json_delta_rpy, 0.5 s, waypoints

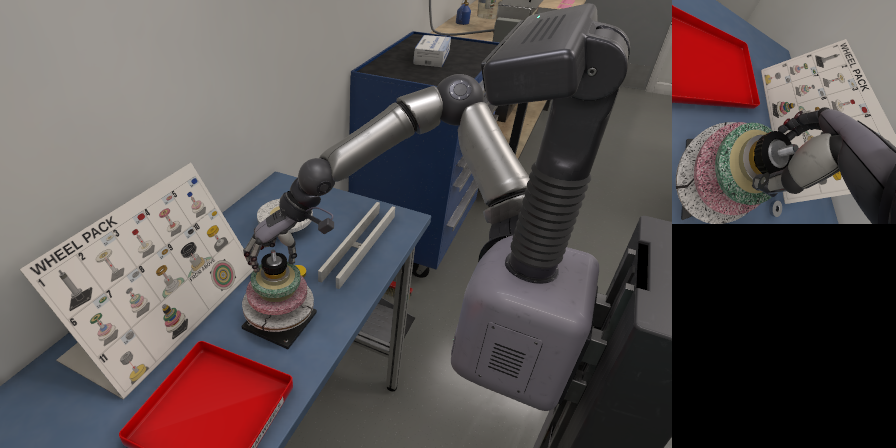R 511 -30 171, 0 -1 -100, 74 67 -1, 59, tips 13 4 104, 20 75 105, 5 75 105, -8 34 55. Base. Camera 50 566 806, 38 -71 -59, -88 -47 0

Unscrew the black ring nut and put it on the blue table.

{"arm": {"position": {"x": 0.1, "y": -1.3, "z": 1.7}, "rotation": {"roll": 0.4, "pitch": -0.1, "yaw": -61.8}, "grip": 0.72, "thumb": {"thumb_x": -0.2, "thumb_y": 0.2, "thumb_z": 0.0}, "index": {"index_x": 0.0, "index_y": -0.4, "index_z": 0.0}, "middle": {"middle_x": -0.1, "middle_y": 0.1, "middle_z": -0.1}, "ring": {"ring_x": 0.0, "ring_y": 0.0, "ring_z": 0.8}}, "base": {"forward": 0.1, "left": 0.0, "turn_left": 0.0}}
